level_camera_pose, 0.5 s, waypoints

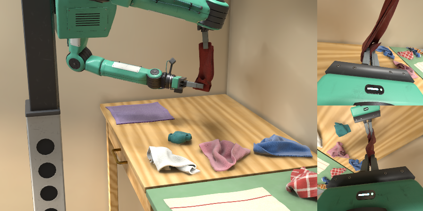R 202 347 1969, 9 100 -4, 23 2 97, 6. L 185 526 1976, 97 10 -21, -19 -18 -97, 4. Base. Camera 846, 0 30 95, 100 0 0
R550587742509600496523502597006 L546632744597510479481482403004 B500500500

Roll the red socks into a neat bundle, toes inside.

R550588742506600497522502598005 L546632744597511479487450414002
